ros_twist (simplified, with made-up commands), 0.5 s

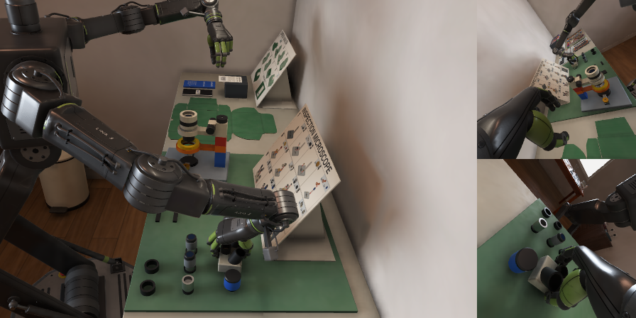R 439 -371 44, 9 24 -97, -93 37 1, 52, tips 15 13 125, 23 79 125, 6 79 125, -10 41 57, -22 41 52. L 569 290 313, 1 -18 -98, -9 98 -18, 51, tips 15 -14 124, 24 -80 125, 6 -80 125, -10 -41 66, -21 -39 59. Base. Camera 205 -1029 778, 28 79 -54, 95 -30 6

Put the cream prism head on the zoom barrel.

right_twist: {linear: {x: -0.001, y: 0.003, z: 0.063}, angular: {x: 0.00, y: 0.00, z: -0.01}}
right_gripper: {position: 0.037}
right_thumb: {thumb_x: -0.001, thumb_y: -0.012, thumb_z: 0.005}
right_index: {index_x: 0.002, index_y: 0.007, index_z: 0.003}
right_middle: {middle_x: 0.000, middle_y: 0.004, middle_z: 0.003}
right_ring: {ring_x: -0.001, ring_y: 0.002, ring_z: -0.001}
right_little: {little_x: -0.001, little_y: 0.002, little_z: -0.004}
left_twist: {linear: {x: 0.001, y: 0.000, z: 0.000}, angular: {x: 0.00, y: 0.00, z: 0.00}}
left_gripper: {position: 0.051}
left_thumb: {thumb_x: 0.000, thumb_y: 0.000, thumb_z: 0.000}
left_index: {index_x: 0.000, index_y: 0.000, index_z: 0.000}
left_middle: {middle_x: 0.000, middle_y: 0.000, middle_z: 0.000}
left_ring: {ring_x: 0.000, ring_y: 0.000, ring_z: 0.000}
left_little: {little_x: 0.000, little_y: 0.000, little_z: 0.000}
cmd_vel: {linear: {x: 0.000, y: 0.000}, angular: {z: 0.000}}
